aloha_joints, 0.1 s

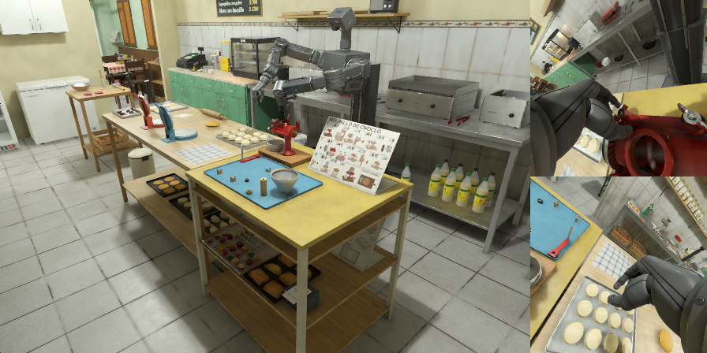R joints 114 36 -124 106 65 -49 73, 568 -118 280, 0 1 -100, 99 17 0, 5, tips 13 27 105, 13 52 105, 6 37 62, -8 34 55, -18 33 50. L joints 90 38 -102 87 128 -71 -83, 477 111 228, -2 2 -100, 52 85 0, 22, tips 12 -15 104, 12 -64 105, 5 -36 62, -8 -34 55, -18 -33 50. Torso joints 894. Base. Camera 1210 1940 765, -28 -86 -42, -95 32 -3
[1.567, 0.671, -1.782, 1.519, 2.237, -1.241, -1.444, 0.28, 0.012, -0.015, 0.104, 0.012, -0.064, 0.105, 0.005, -0.036, 0.062, -0.008, -0.034, 0.055, -0.018, -0.033, 0.050, 1.982, 0.637, -2.157, 1.857, 1.132, -0.851, 1.282, 0.06, 0.013, 0.027, 0.105, 0.013, 0.052, 0.105, 0.006, 0.037, 0.062, -0.008, 0.034, 0.055, -0.018, 0.033, 0.050, 0.894, 0.000, 0.000, 0.000]

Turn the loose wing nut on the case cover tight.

[1.570, 0.693, -1.774, 1.534, 2.232, -1.232, -1.454, 0.28, 0.012, -0.016, 0.104, 0.012, -0.064, 0.105, 0.006, -0.036, 0.062, -0.008, -0.034, 0.054, -0.018, -0.033, 0.050, 1.982, 0.637, -2.157, 1.858, 1.131, -0.851, 1.282, 0.06, 0.013, 0.027, 0.105, 0.013, 0.052, 0.105, 0.006, 0.037, 0.062, -0.008, 0.034, 0.056, -0.017, 0.033, 0.049, 0.894, 0.000, 0.000, 0.001]
